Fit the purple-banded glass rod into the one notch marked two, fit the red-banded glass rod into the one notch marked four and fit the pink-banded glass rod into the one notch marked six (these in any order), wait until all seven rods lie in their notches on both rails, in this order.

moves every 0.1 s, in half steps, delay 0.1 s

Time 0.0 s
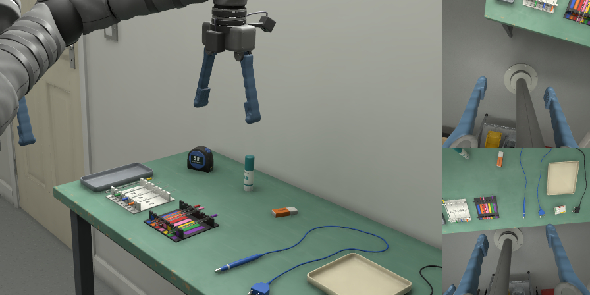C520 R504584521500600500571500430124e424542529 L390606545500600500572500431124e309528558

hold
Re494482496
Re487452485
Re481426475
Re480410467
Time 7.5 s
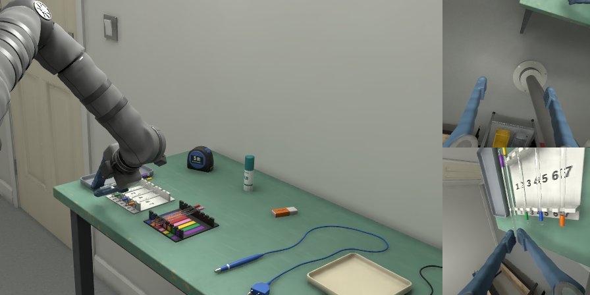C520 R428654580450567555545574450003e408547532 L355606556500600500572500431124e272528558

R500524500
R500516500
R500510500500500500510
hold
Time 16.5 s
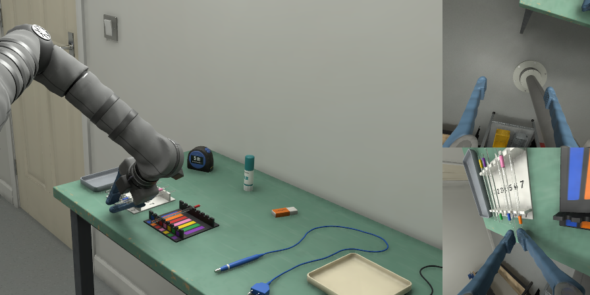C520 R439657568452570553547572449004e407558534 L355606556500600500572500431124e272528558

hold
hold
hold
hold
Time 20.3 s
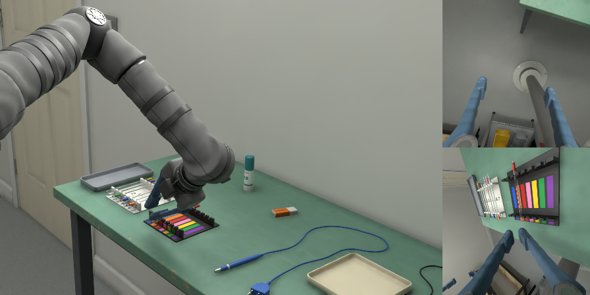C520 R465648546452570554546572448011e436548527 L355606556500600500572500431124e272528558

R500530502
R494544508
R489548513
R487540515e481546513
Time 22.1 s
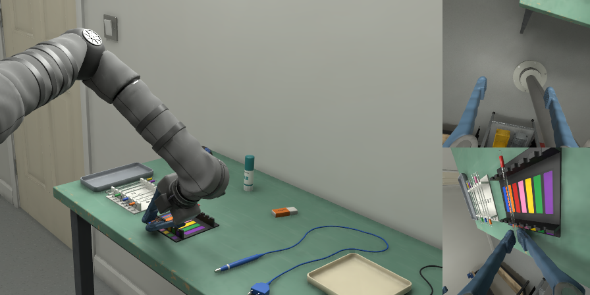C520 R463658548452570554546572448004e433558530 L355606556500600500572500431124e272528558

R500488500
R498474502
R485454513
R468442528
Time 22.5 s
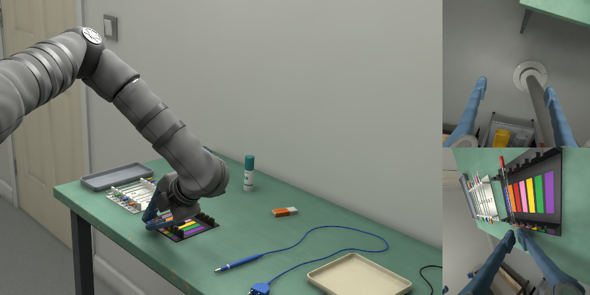C520 R463656549453570554546572448005e431556530 L355606556500600500572500431124e272528558

R443450549
R424468568
R409488579500498502500
R405498583e395508510
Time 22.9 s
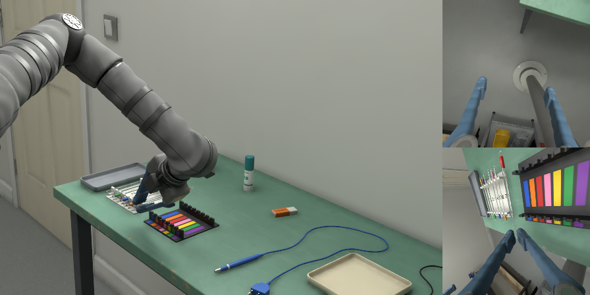C520 R453648557453570554547572448005e417552532 L355606556500600500572500431124e272528558

R407506579e401512506
R414512573e424500502
R430516560e452492497
R451514543e476484497
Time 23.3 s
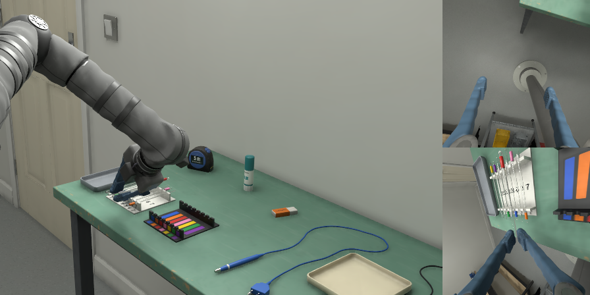C520 R438650569452570553547572448005e403553533 L355606556500600500572500431124e272528558

R473508524e492488498
hold
hold
hold
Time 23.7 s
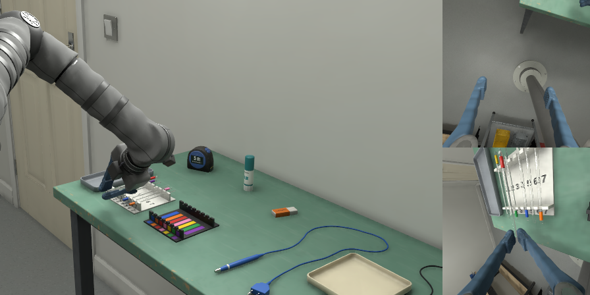C520 R434651574452569553546572448005e402551532 L355606556500600500572500431124e272528558

hold
R500510502
R502520504
R502530504500498498500
R502532502
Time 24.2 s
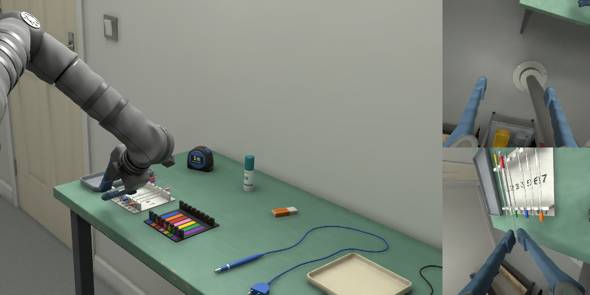C520 R434653574452569553546572448005e403553533 L355606556500600500572500431124e272528558

R500528500
R500522500
R500516500
R500510500500502500510
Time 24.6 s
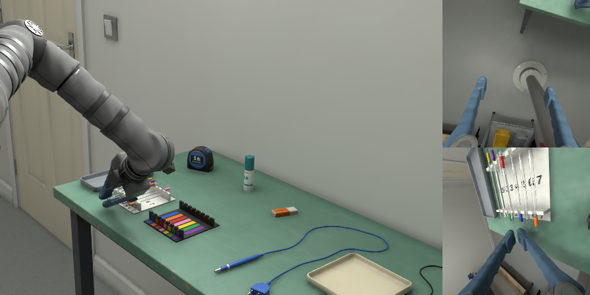C520 R434657574452570553547572449005e403556533 L355606556500600500572500431124e272528558

hold
R500502500500500500500
hold
hold
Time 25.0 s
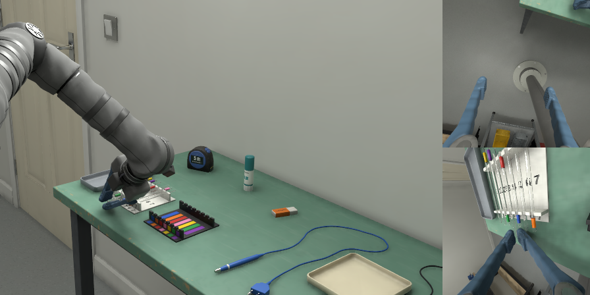C520 R434658574452570553547572449007e403557533 L355606556500600500572500431124e272528558

hold
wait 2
R491500489
R481500483e492488498
R473496480e490478495
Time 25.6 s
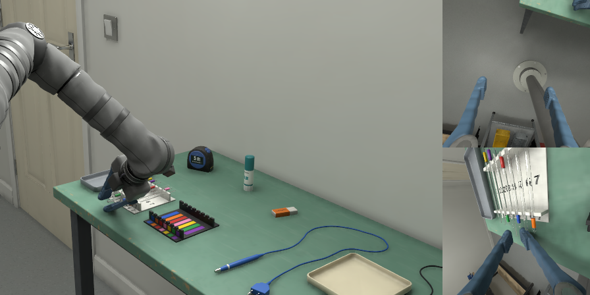C520 R433658573452570553547572449016e403556533 L355606556500600500572500431124e272528558

R473490486e494470496
R476486497e496468494
R484484507e498472494
R495488514
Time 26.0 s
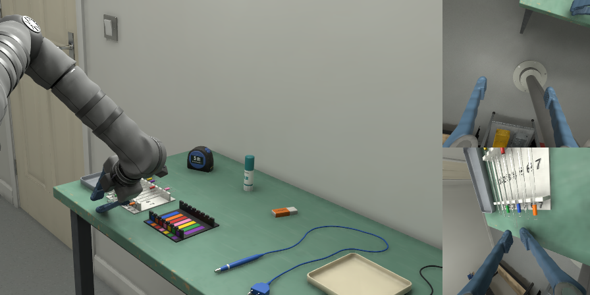C520 R429657572452570553547572449016e402551532 L355606556500600500572500431124e272528558

R509492517
R519498521
R525500523
R523500521
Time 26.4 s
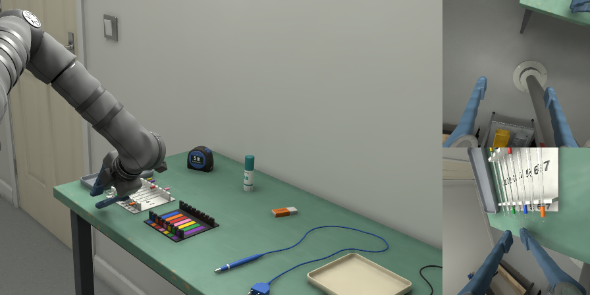C520 R430655574452570553547572449016e404551533 L355606556500600500572500431124e272528558

R519500515
R512500509
hold
hold
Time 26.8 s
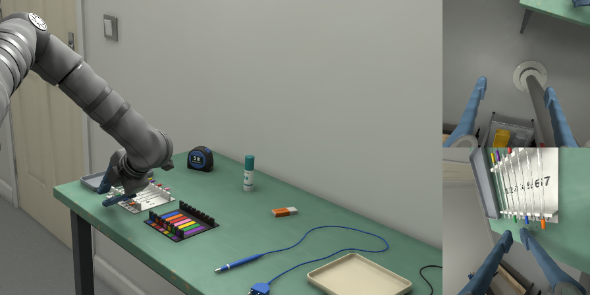C520 R433655577452570553547572449016e405552533 L355606556500600500572500431124e272528558

hold
R496482494
R493462486500500500540
R492430469500500500540
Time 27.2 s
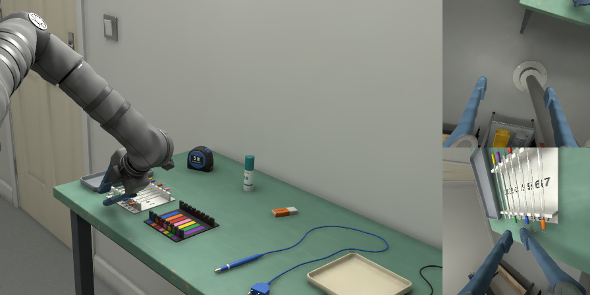C520 R433654577452570553547572449016e405552533 L355606556500600500572500431124e272528558

R493406455500500500540e494404474
R497390444500500500540e506382462
R499390440500500502540e521372451
R503408448500498502540e527388451
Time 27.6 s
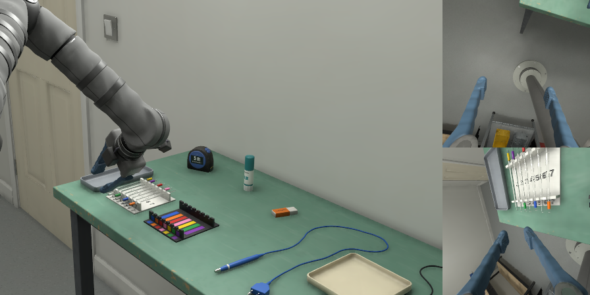C520 R432637568453570554547572449057e403533527 L355606556500600500572500431124e272528558

R502430460500498502538e524416459
R501458476e515450475
Re509476486
hold
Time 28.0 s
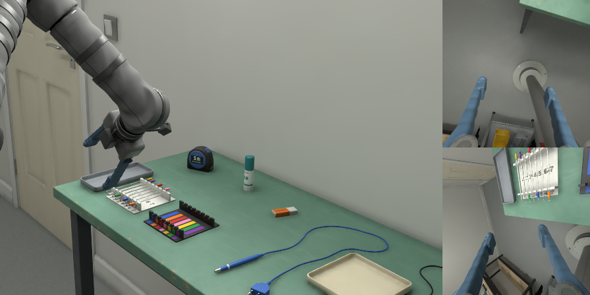C520 R433628563452569554547572449095e406523522 L355606556500600500572500431124e272528558

hold
hold
hold
hold
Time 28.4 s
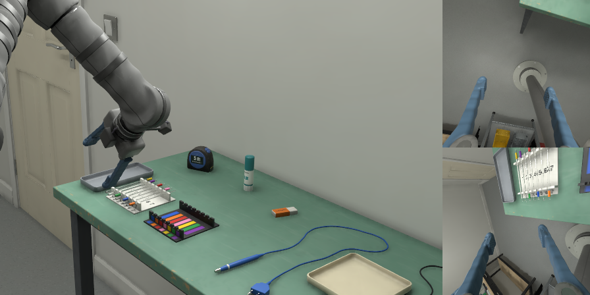C520 R433628563452569554547572449095e407522522 L355606556500600500572500431124e272528558

hold
hold
hold
hold
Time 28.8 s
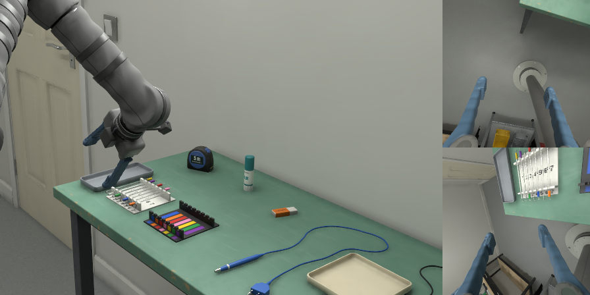C520 R433628563452569554547572449095e407522522 L355606556500600500572500431124e272528558

hold
hold
hold
hold
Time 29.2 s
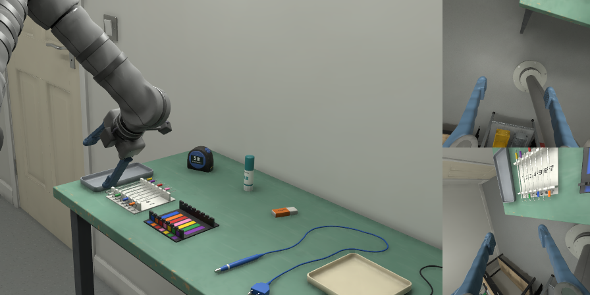C520 R433628563452569554547572449095e407522522 L355606556500600500572500431124e272528558

hold
hold
hold
hold
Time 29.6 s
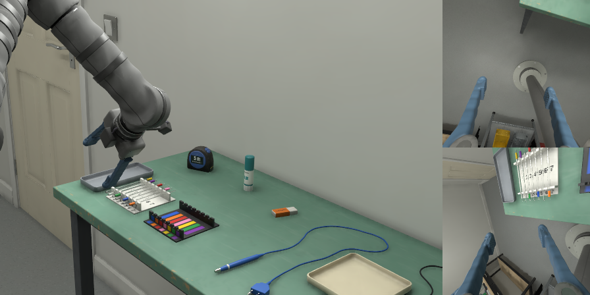C520 R433628563452569554547572449095e407522522 L355606556500600500572500431124e272528558

done
